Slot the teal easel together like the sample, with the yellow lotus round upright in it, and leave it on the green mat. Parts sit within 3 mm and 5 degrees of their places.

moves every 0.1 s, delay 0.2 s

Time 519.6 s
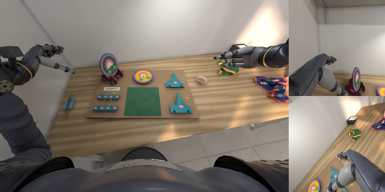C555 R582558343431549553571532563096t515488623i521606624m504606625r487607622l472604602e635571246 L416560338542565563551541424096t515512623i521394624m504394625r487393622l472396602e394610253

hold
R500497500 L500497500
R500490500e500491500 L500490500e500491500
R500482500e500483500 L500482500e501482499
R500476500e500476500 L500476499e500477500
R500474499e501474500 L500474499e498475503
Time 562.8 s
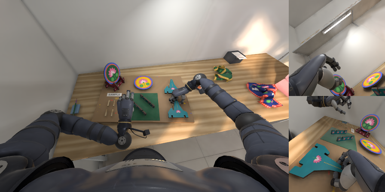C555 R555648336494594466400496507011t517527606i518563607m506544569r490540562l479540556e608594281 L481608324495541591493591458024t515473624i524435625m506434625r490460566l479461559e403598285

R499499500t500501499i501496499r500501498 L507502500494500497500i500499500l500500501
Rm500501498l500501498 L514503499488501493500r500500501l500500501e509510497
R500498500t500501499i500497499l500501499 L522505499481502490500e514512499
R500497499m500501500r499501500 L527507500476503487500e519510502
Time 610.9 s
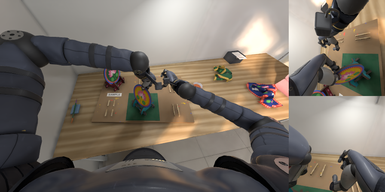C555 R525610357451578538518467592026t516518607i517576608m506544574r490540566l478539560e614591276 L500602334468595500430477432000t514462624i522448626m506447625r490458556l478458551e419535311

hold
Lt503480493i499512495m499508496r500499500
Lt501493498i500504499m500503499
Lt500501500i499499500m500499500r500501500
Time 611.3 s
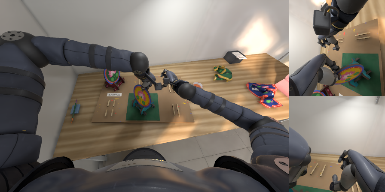C555 R525610357451578538518467592026t516518607i517576608m506544574r490540566l478539560e614591276 L500603334468595500430477432000t514462624i522448626m506447625r490458556l478458551e419535311

Lt500502500i499498500m500498500r500501500
Lt500503500i499497500m500497500
Lt500503500i500496500m500496500
Lt500510499i500485500m500489500r500500503l500501503
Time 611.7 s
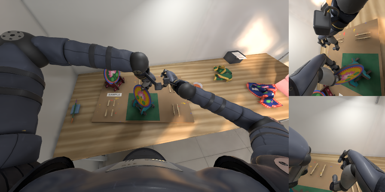C555 R525610357451578538518467592026t516518607i517576608m506544574r490540566l478539560e614591276 L500603334468595500431477432005t514465625i522445626m506445625r490458556l478458551e419535311

Lt500507500i501487500r500501503
Li501493499r500501507l501502506
Lt501501500i501500499l500501503
R501500500 L501498500
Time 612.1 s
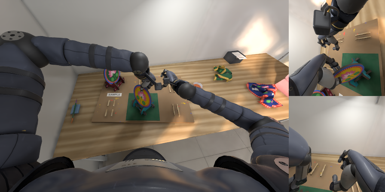C555 R525610357451578538518467592026t516518607i517576608m506544574r490540566l478539560e614591276 L500603334468595500431477432025t514473624i522432626m506435625r490459559l478459553e419535311

R505498500499499502500 L503489499i501500500r500500502l500500502
R511496501499498504500 L507479499r500500502e505486499
R517493501499497506500 L513469499501502501500r500500502e510480499
R521492501498497507500 L517462498502504502500l501500502e514478499
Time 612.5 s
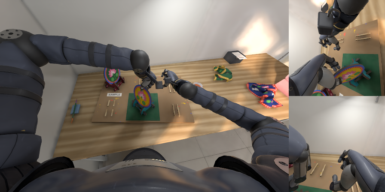C555 R526609357449578537518468593026t516518607i517576608m506544574r490540566l478539560e616590276 L501600334468595500431477432025t515473624i523434626m506434625r490459564l478460557e419534311

R523492501498497507500 L519460496503507503500e517477498
R521491502498496507500 L519463495503509504500e520479498
R516493502498497506500 L516471495503509504500e517483498
R512495501499498504500 L512479497502507503500e513487498
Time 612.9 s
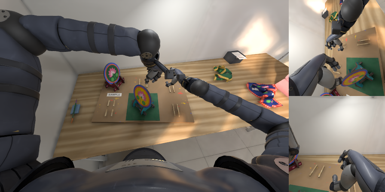C555 R535606357440573532517472595026t516518607i517576608m506544574r490540566l478539560e623583270 L508583333465594506426477437025t515473624i524433626m506434625r490459566l479461559e425525311

R506498500499499502500 L506489499
R502499500 L502496499
hold
L499500500501500500500
